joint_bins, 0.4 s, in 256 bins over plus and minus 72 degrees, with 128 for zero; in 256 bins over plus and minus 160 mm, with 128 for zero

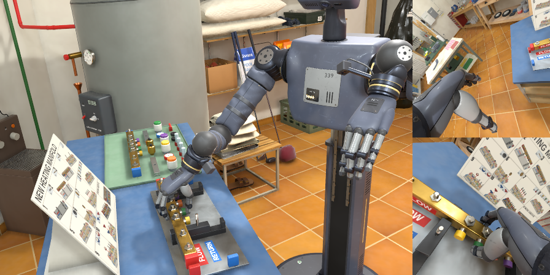R joints 39 17 -37 91 3 -95 59, 620 -179 49, 0 -1 -100, 87 -49 0, 47, tips 15 16 124, 23 78 125, 6 78 125, -10 43 56, -22 42 51. L joints 81 68 -54 119 72 -91 46, 501 299 306, 0 0 -100, -100 0 0, 96, tips 15 12 123, 21 -106 124, 4 -106 125, -13 -107 122, -28 -104 102. Torso joints 738. Base. Camera 1231 609 682, -64 -67 -38, -70 71 -8

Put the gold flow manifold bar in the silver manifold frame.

128 128 128 127 128 129 128 144 125 94 138 129 148 132 128 147 134 128 128 128 128 128 128 128 128 128 128 128 128 128 255 128 128 128 128 128 128 128 128 128 128 128 128 128 128 128 128 128 128 128
